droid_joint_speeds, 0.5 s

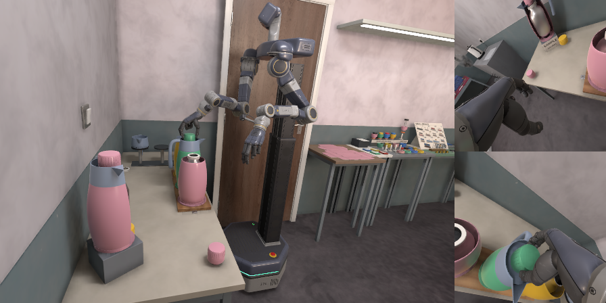R joints -57 34 19 67 -39 -75 49, 502 102 315, 0 -1 -100, 99 -16 0, 53, tips 15 13 124, 24 81 126, 6 80 125, -10 42 56, -22 41 51. L joints -17 -36 43 119 4 -59 34, 269 418 289, -1 0 -100, -67 -74 1, 67, tips 15 -6 124, 24 -87 125, 7 -87 125, -10 -41 65, -22 -39 59. Torso joints 828. Base. Camera 676 1406 635, -28 -92 -29, -96 27 8

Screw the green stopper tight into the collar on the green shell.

[-0.02, 0.09, 0.00, -0.13, -0.15, -0.13, 0.31, 0.61, 0.001, 0.006, -0.002, -0.001, -0.002, -0.001, 0.000, -0.002, 0.000, 0.001, 0.003, -0.001, 0.000, 0.000, 0.000, 0.00, 0.00, 0.00, 0.00, 0.00, 0.00, 0.00, 0.31, 0.000, 0.000, 0.000, 0.000, 0.000, 0.000, 0.000, 0.000, 0.000, 0.000, 0.000, 0.000, 0.000, 0.000, 0.000, 0.000, 0.000, 0.000, 0.000]
